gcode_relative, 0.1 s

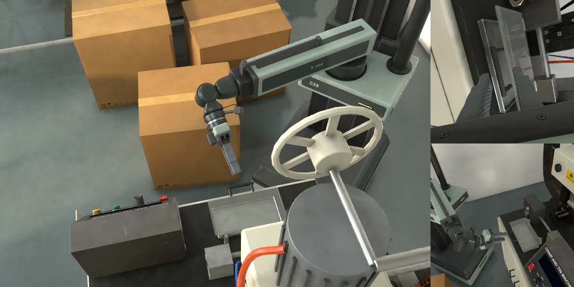R 643 -99 857, 50 74 -45, 32 32 89, 32. Camera 1282 301 2037, -47 -35 -81, -55 84 -4

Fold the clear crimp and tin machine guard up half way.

G91 G1 X4.6 Y6.8 Z-5.6 A-1.2 B1.1 C-0.3 S31.9
